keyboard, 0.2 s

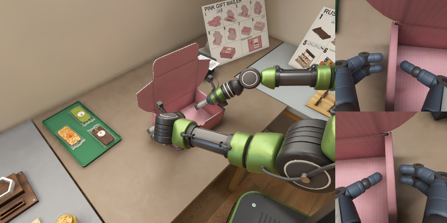R 152 666 694, -39 80 46, 78 1 63, 30, tips 0 -25 127, 12 22 130, -12 22 130. L -22 663 556, -36 80 48, 79 -1 61, 31, tips 0 25 128, 12 -23 130, -12 -22 130. Base. Camera 692, 1 72 70, 100 -1 0

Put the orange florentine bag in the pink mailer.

R> d12 r38 s15 k6 l4 z14 thumb 0 1 1 index 0 0 1 middle 0 0 1 L> d11 r38 s15 k6 l5 z14 thumb 0 -2 -2 middle 0 1 0
